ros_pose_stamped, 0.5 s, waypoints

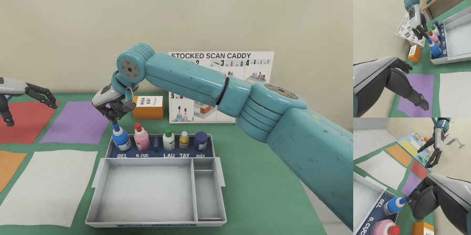R 458 189 195, 0 0 -100, 17 98 0, 0, tips 21 44 80, 17 48 125, 6 44 74. L 458 422 227, 0 0 -100, -65 76 0, 95, tips 15 8 124, 21 -102 125, 4 -102 125. Base. Head 0 49. Camera 134 0 576, 66 0 -75, 0 -100 0
right_pose: {position: {x: 0.4585, y: 0.1890, z: 0.1947}, orientation: {x: -0.087, y: -0.996, z: 0.000, w: 0.001}}
right_gripper: {position: 0.0000}
right_thumb: {thumb_x: 0.0210, thumb_y: 0.0443, thumb_z: 0.0802}
right_index: {index_x: 0.0174, index_y: 0.0484, index_z: 0.1248}
right_middle: {middle_x: 0.0060, middle_y: 0.0436, middle_z: 0.0743}
left_pose: {position: {x: 0.4576, y: 0.4215, z: 0.2273}, orientation: {x: -0.344, y: 0.939, z: 0.000, w: 0.002}}
left_gripper: {position: 0.0954}
left_thumb: {thumb_x: 0.0152, thumb_y: 0.0084, thumb_z: 0.1242}
left_index: {index_x: 0.0212, index_y: -0.1025, index_z: 0.1252}
left_middle: {middle_x: 0.0038, middle_y: -0.1016, middle_z: 0.1252}
base: {forward: 0.0000, left: 0.0000, turn_left: 0.000}
head: {pan: -0.001, tilt: 0.851}

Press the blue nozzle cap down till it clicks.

right_pose: {position: {x: 0.4583, y: 0.1875, z: 0.1899}, orientation: {x: -0.087, y: -0.996, z: 0.000, w: 0.001}}
right_thumb: {thumb_x: 0.0210, thumb_y: 0.0442, thumb_z: 0.0807}
right_index: {index_x: 0.0174, index_y: 0.0473, index_z: 0.1247}
right_middle: {middle_x: 0.0060, middle_y: 0.0435, middle_z: 0.0749}
left_thumb: {thumb_x: 0.0150, thumb_y: 0.0081, thumb_z: 0.1245}
left_index: {index_x: 0.0212, index_y: -0.1024, index_z: 0.1253}
left_middle: {middle_x: 0.0038, middle_y: -0.1018, middle_z: 0.1252}
base: {forward: 0.0000, left: 0.0002, turn_left: 0.000}
head: {pan: -0.003, tilt: 0.851}
